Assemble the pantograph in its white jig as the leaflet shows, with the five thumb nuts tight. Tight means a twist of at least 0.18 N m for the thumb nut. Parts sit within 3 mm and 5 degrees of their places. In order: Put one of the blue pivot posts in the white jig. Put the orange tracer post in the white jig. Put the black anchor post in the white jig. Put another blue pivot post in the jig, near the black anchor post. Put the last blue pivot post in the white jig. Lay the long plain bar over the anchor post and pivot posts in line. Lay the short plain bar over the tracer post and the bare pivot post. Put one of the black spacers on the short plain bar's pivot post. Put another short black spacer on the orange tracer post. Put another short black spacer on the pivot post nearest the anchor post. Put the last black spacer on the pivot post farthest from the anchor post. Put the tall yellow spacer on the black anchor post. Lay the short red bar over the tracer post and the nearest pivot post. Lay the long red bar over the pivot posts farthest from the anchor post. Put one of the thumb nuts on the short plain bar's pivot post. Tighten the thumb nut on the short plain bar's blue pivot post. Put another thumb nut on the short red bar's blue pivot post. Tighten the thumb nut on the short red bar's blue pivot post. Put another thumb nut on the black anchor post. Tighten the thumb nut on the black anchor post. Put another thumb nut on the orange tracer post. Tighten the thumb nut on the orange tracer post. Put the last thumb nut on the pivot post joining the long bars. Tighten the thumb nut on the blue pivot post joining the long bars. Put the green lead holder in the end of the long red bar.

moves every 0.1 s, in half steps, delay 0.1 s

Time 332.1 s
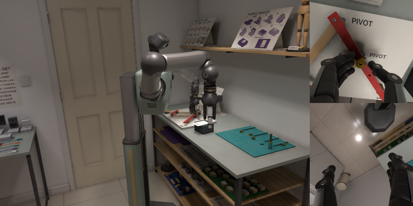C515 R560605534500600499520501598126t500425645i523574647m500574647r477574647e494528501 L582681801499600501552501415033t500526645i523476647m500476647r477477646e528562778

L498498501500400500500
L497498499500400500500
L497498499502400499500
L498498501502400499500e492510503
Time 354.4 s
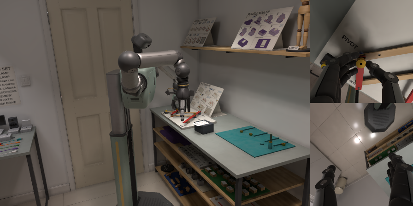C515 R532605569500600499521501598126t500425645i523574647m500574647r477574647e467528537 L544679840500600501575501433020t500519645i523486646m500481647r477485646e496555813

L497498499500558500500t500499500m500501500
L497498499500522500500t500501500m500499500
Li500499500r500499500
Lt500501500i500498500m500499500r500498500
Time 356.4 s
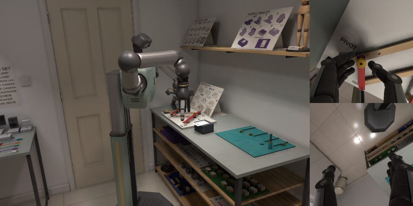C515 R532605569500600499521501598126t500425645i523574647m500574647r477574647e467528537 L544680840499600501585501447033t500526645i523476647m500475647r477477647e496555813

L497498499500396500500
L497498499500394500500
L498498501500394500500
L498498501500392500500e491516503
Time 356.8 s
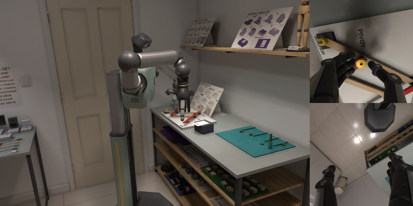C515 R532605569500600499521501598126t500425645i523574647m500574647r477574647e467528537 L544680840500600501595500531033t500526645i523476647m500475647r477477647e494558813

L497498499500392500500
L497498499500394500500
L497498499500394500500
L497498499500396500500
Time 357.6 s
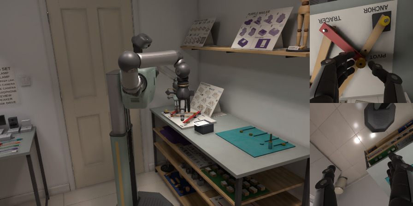C515 R532605569500600499521501598126t500425645i523574647m500574647r477574647e467528537 L544680841499600501467499594033t500526645i523476647m500475647r477477647e491562814

L499498498500394500500
L497498499500394500500
L497498499500394500500e488512502
L497498499500394500500
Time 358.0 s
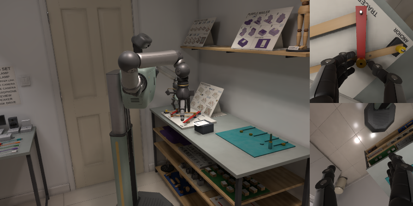C515 R532605569500600499521501598126t500425645i523574647m500574647r477574647e467528537 L544680840499600501410499543033t500526645i523476647m500475647r477477647e489564815

L497498499500394500500
L497496499500396500500
L497498497500396500500
L499498498500394500500
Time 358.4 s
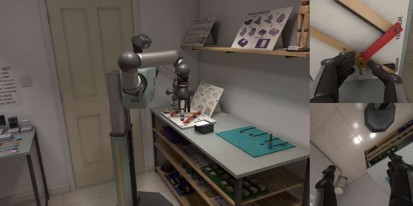C515 R532605569500600499521501598126t500425645i523574647m500574647r477574647e467528537 L544680840499600501403499475033t500526645i523476647m500475647r477477647e489565815

L499498498500394500500t500498500i500502500m500502500r500502500e492512503
L499498498500394500500t500494500i500505500m500506500r500505500
L499498498499402498500
L497498499500438500500t500495500i500505500m500506500r500505500
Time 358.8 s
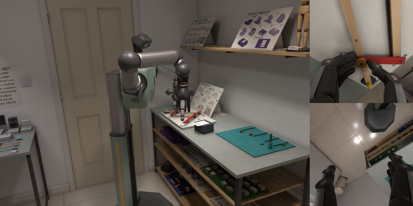C515 R532605569500600499521501598126t500425645i523574647m500574647r477574647e467528537 L544680840499600500458500409027t500523645i523479647m500478647r477479647e487568815

Lt500498500i500501500m500501500r500501500
Lt500494498i500502499m500503499r500502499
Lt500490496i500504498m500505498r500504498
L497498499502508499500t500487495i500506498m500507497r500506498
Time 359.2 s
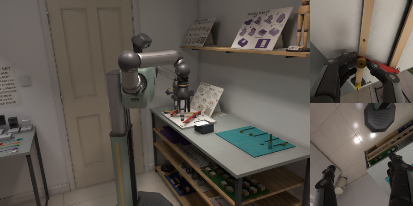C515 R532605569500600499521501598126t500425645i523574647m500574647r477574647e467528537 L544680840499600500475500403022t500520645i523482646m500481647r477482646e487568815

L497498499502544499500t500489496m500508497
L497498499500584500500i500504499m500510497
L497498499500604500500m500511497r500502500e504494501
L498496501500608500500
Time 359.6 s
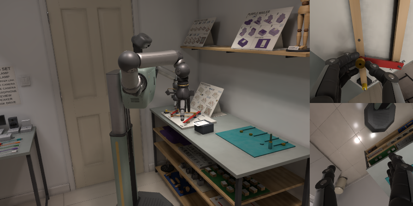C515 R532605569500600499521501598126t500425645i523574647m500574647r477574647e467528537 L544680840499600501446500416019t500517644i523487645m500480647r477487645e488567815

L498498501500610500500m500512497
L497498499500608500500
L497496499500608500500t500492498
L497498499500608500500t500493498e504496499
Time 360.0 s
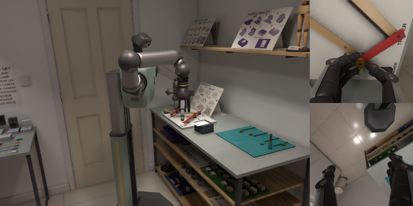C515 R532605569500600499521501598126t500425645i523574647m500574647r477574647e467528537 L544680840499600501400499491019t500516644i523488644m500480647r477488645e489564815

L497498499500608500500
L497496499500608500500t500494498i500500501m500509497
L497498499500608500500t500495498i500499501r500499500
L499498498500606500500t500496499m500508498r500499501
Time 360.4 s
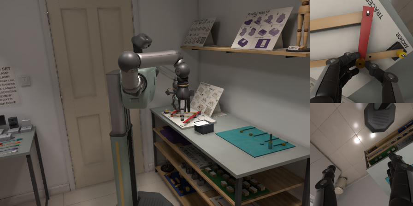C515 R532605569500600499521501598126t500425645i523574647m500574647r477574647e467528537 L544680841499600501418499558020t500517644i523488644m500480647r477488645e490563814

L500498500500608500500r500498501
L498498501500608500500t500497499i500499501e508498499
L497498499500608500500m500507498
L499498498502608499500t500497499i500498500r500499500
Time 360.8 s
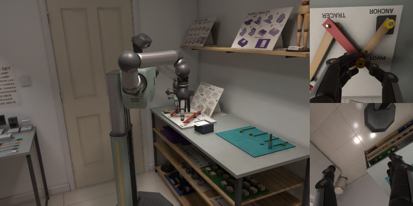C515 R532605569500600499521501598126t500425645i523574647m500574647r477574647e467528537 L544680841499600501494499600020t500518645i523487646m500480647r477487646e492561814

L499498498502608499500t500498499i500499500
L499498498500608500500i500499500r500499500
L497498499500606500500m500508498
L497498499499606498500t500495499e504496499
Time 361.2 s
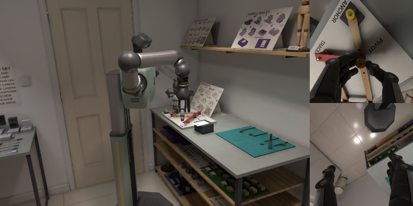C515 R532605569500600499521501598126t500425645i523574647m500574647r477574647e467528537 L545680841499600501569500573021t500519645i523486646m500480647r477486646e494559814

L497498499499606498500t500494498i500501500r500501500
L497498499500608500500m500508498
L497498499500608500500
L499498496500608500500
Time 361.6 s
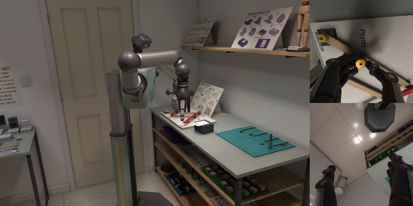C515 R532605569500600499521501598126t500425645i523574647m500574647r477574647e467528537 L545680840499600501600501501020t500518645i523486646m500481647r477486646e495557813

L497498497499608498500t500495499m500507498
L497498497499608498500t500496499i500499500r500499500e504494499
L497498499501606497500
L497500499500600500500t500497499m500505498
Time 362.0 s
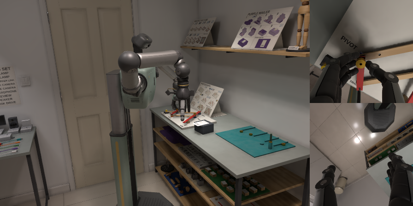C515 R532605569500600499521501598126t500425645i523574647m500574647r477574647e467528537 L545680840500600501571501429020t500518645i523486646m500481647r477486646e496555813

L497498499500564500500t500499500i500501500m500502500r500501500
L497498499500524500500t500501500i500501500m500499500r500501500
Li500499500r500499500
Lt500501500m500499500
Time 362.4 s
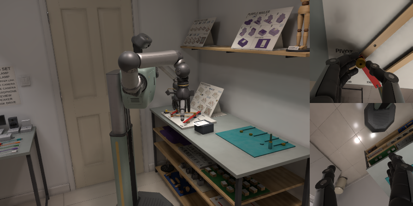C515 R532605569500600499521501598126t500425645i523574647m500574647r477574647e467528537 L545680840499600501538501408022t500519645i523487646m500480647r477487646e498554812

Lt500501500i500498500m500499500r500498500
Lt500503500i500496500m500497500r500496500
Lt500507499i500492500m500495499r500492500
Li500492501m500497500r500492501
Lt500504500m500499500
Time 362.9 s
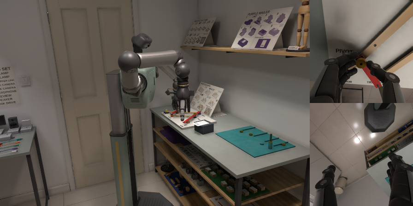C515 R532605569500600499521501598126t500425645i523574647m500574647r477574647e467528537 L545680840499600501538501408030t500523645i523481646m500476647r477481646e498554812

Lt500501500
hold
Li500499500r500499500
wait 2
L499498498500456500500
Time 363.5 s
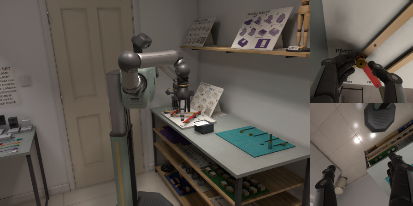C515 R532605569500600499521501598126t500425645i523574647m500574647r477574647e467528537 L545680840499600501538501408032t500526645i523476647m500476647r477476646e498554812

L500498500500410500500
L498498501502394499500
L497498499502394499500
L497498499500394500500e489514504
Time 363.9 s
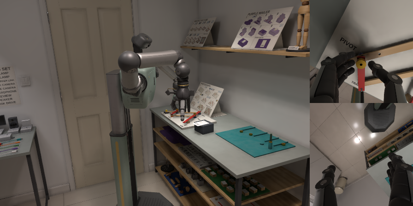C515 R532605569500600499521501598126t500425645i523574647m500574647r477574647e467528537 L545680840500600501585501448032t500526645i523476647m500476647r477476646e497555813

L500498500500394500500
L500498500500392500500
L497498499500392500500
L497496499500394500500
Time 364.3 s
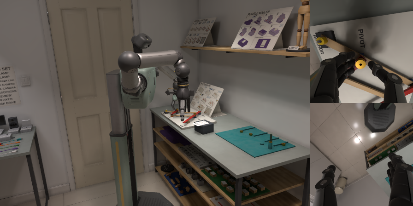C515 R532605569500600499521501598126t500425645i523574647m500574647r477574647e467528537 L545680841500600501597500525032t500526645i523476647m500476647r477476646e495558813

L497496499500394500500
L498498501500392500500e491514503
L496498499500392500500
L497498499500392500500
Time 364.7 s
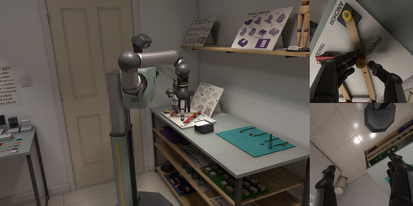C515 R532605569500600499521501598126t500425645i523574647m500574647r477574647e467528537 L545680841500600501550499587032t500526645i523476647m500476647r477476646e493560814

L496498499501394502500
L498498501500392500500
L497498499500392500500
L497496499500394500500e494514502
